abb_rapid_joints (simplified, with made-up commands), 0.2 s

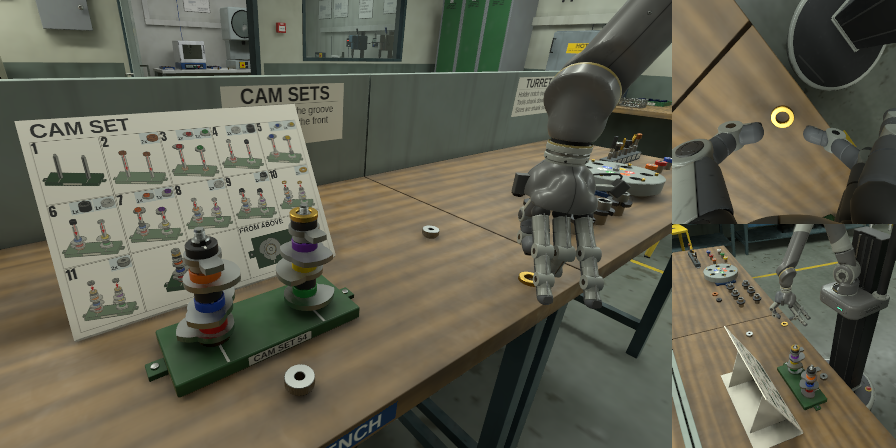R joints 67 21 49 142 -41 34 -129, 367 -115 42, -1 1 -100, -64 77 1, 48, tips 0 -37 158, 30 125 157, 0 34 160, -30 120 161. Torso joints 769. Camera 206 516 362, 65 -63 -43, -68 -73 3
MoveAbsJ [66.7,20.7,48.8,141.5,-40.5,33.7,-129.1], v10, fine, tool0;
g_MoveTo 48.3;
Set_thumb [0.0,-37.2,158.5];
Set_index [30.3,124.8,156.8];
Set_middle [0.0,34.4,160.4];
Set_ring [-30.3,120.2,160.9];
Set_torso [768.9];

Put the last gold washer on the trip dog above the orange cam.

MoveAbsJ [66.4,20.6,48.6,141.5,-40.8,33.7,-128.9], v10, fine, tool0;
g_MoveTo 48.8;
Set_thumb [0.0,-37.7,158.5];
Set_index [30.3,125.7,156.6];
Set_middle [0.0,34.8,160.3];
Set_ring [-30.3,123.4,157.8];
